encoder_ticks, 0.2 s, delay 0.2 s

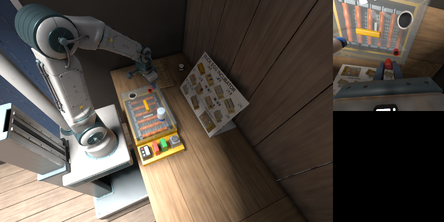R joints -18 5 13 130 -7 35 22, 395 182 230, 18 4 -98, -25 97 -1, 23. Torso joints 544. Base. Camera 234 -402 881, 21 51 -83, 92 -38 0
1841,2102,2193,3531,1963,2449,2299,23,544,0,0,2048

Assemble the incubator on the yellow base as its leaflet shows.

1793,2152,2206,3544,1913,2395,2405,13,544,0,0,2048
